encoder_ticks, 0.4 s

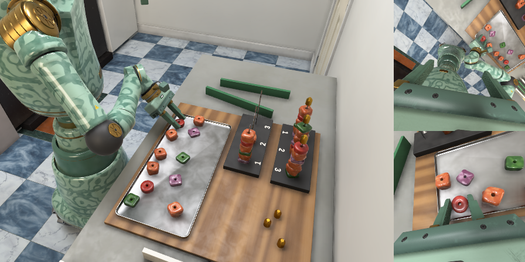R joints 38 41 -75 125 44 -130 -32, 411 -219 855, 61 -35 -71, -50 -86 -1, 36. L joints 132 1 -87 88 164 -115 127, 342 -67 1237, 0 0 -100, 0 -100 0, 110. Torso joints 346. Base. Camera 340 -984 1539, 12 71 -69, 98 -17 0
2483,2512,1196,3472,2548,570,1686,36,3552,2062,1053,3051,3914,739,3495,110,346,0,0,2048

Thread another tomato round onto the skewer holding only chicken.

2491,2518,1227,3494,2589,541,1679,33,3552,2062,1053,3051,3914,739,3495,110,346,0,0,2048
